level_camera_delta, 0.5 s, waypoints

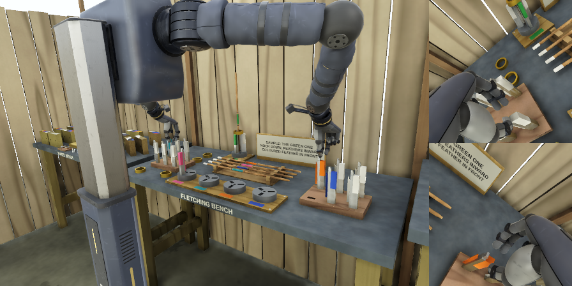R 376 295 949, 0 100 0, 63 0 77, 23, tips 15 28 124, 23 66 125, 6 65 125, -10 41 66, -22 39 60. L -232 295 1323, 0 100 0, -63 0 -78, 22, tips 15 -28 124, 23 -66 126, 7 -66 125, -10 -40 66, -21 -39 60. Base. Camera 1221, -2 24 97, 100 6 0

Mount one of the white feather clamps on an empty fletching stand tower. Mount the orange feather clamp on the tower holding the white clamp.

R499542503500500501489t500506500i500493500m500493500r500501499l500500500 L501542499500500500487t500493500i500509500m500506500r500500500l500500500 B500500500
